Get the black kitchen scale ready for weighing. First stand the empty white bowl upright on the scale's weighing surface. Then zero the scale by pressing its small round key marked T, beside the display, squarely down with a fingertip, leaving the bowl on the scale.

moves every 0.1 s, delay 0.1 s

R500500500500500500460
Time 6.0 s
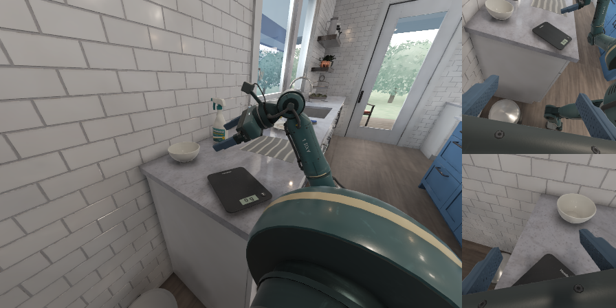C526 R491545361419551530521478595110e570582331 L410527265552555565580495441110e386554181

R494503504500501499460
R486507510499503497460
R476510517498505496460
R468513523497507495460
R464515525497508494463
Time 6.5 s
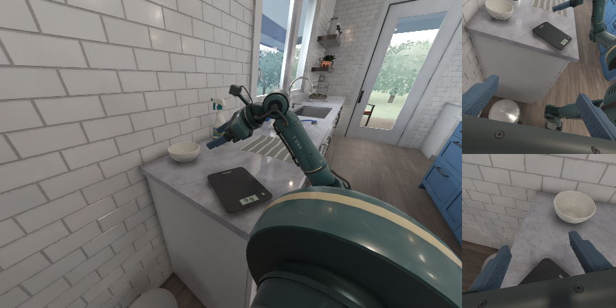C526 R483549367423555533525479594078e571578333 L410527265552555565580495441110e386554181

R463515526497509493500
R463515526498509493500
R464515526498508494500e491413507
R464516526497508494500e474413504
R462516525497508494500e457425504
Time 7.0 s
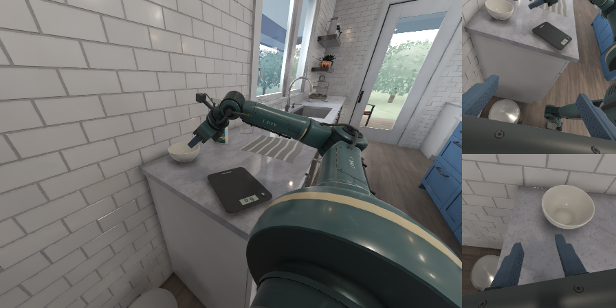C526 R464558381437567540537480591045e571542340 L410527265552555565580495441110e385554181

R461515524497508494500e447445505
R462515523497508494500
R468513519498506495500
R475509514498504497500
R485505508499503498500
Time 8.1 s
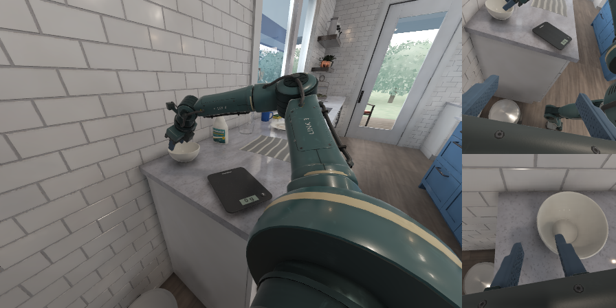C526 R443567395453576545548479585045e537513342 L410527265552555565580495441110e386555181

R486527514
R486528514
R487524513
R489519511500500501460
R490516509500500501460
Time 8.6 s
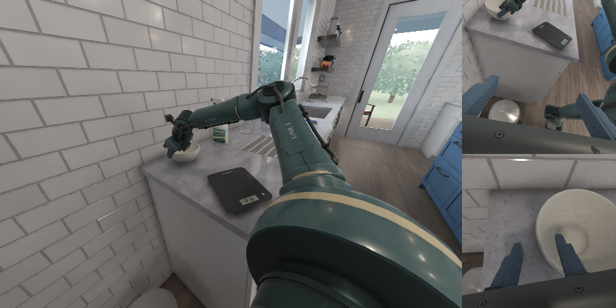C526 R437580401454576545548479585045e527517345 L410527265552555565580495441110e386555181

R491513508500500500460
R495508505500500500466
hold
hold
hold
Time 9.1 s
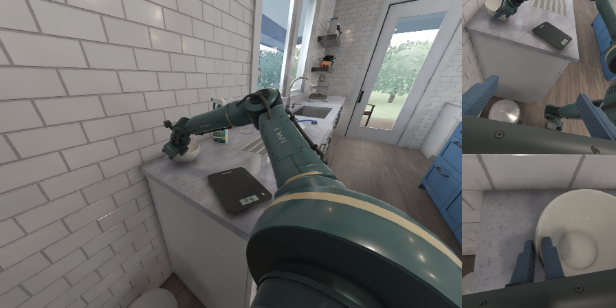C526 R433586405453576545548479585012e522521346 L410527265552555565580495441110e386555181

hold
hold
hold
hold
R500497500
hold
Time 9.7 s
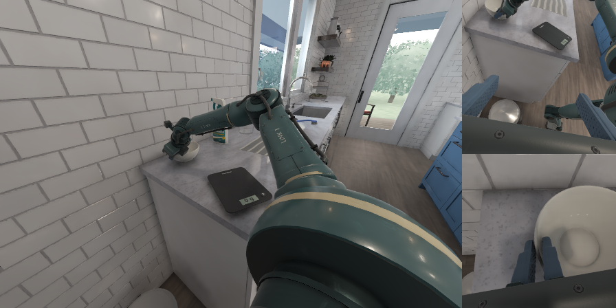C526 R433586404453576544548480585011e522521346 L410527265552555565580495441110e386554181

R500497500
hold
hold
hold
R502486498
R505472496
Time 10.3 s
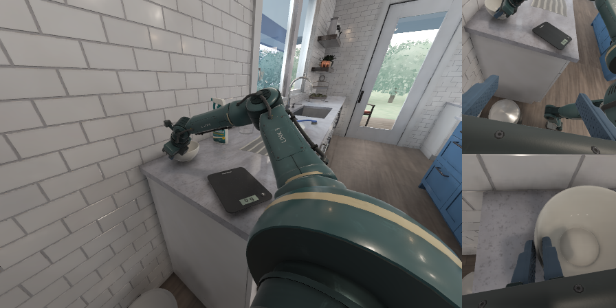C526 R433585405453576545548480585011e522521346 L410527265552555565580495441110e386555181

R513463490501503500500e519484494
R522463484501507500500e526480491
R531475478500512500500e530479489
R537489472500516500500e531482489
R541498470500518501500
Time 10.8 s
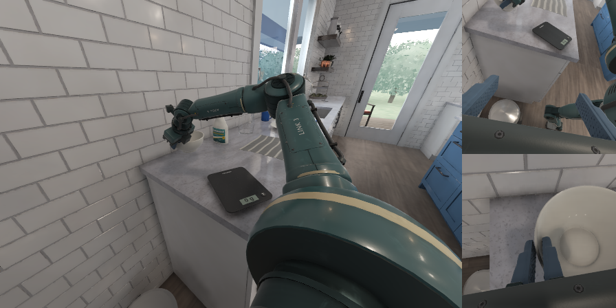C526 R442569398458576549557480580011e533512342 L410527265552555565580495441110e386554181

R541500470499519501500
R541501470499519500500
R541501470500518500500
R542501469500518500500
R542501469499518500500
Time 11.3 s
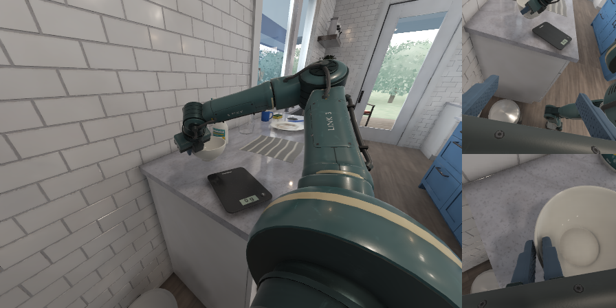C526 R464569381475576560581483556011e549507336 L410527265552555565580495441110e386555181

R542502468499518500500
R541503469499516500500
R533505475500510500500
R523506482500504499500
R512504490
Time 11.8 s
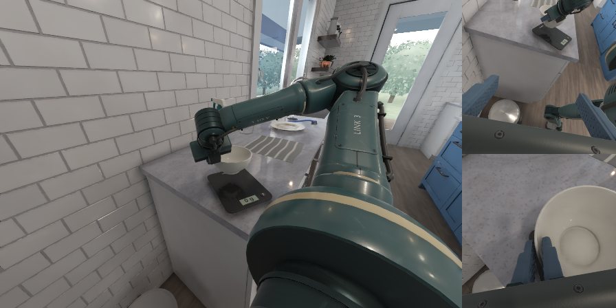C526 R484570365491577563594485532011e562509332 L410527265552555565580495441110e385555181

hold
R501500499
hold
R500500500
R500505500501501499500
R500509500
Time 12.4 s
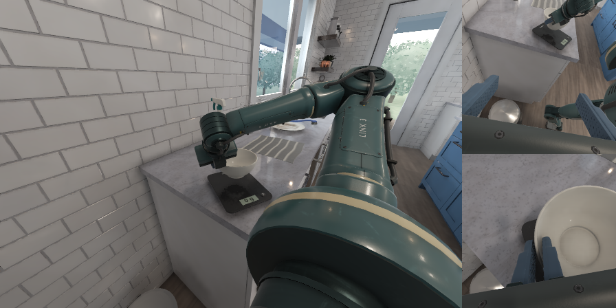C526 R487572363492577563594485531011e565510331 L410527265552555565580495441110e386555181

R499512499
R499512499
R499511499
R499511499500500500529
hold
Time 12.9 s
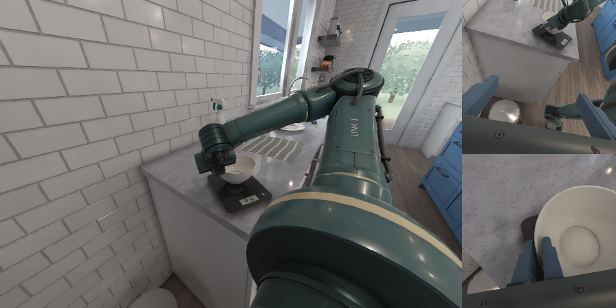C526 R487578362493577563594484530011e562511333 L410527265552555565580495441110e386555181

hold
hold
R501501500
hold
R500500500
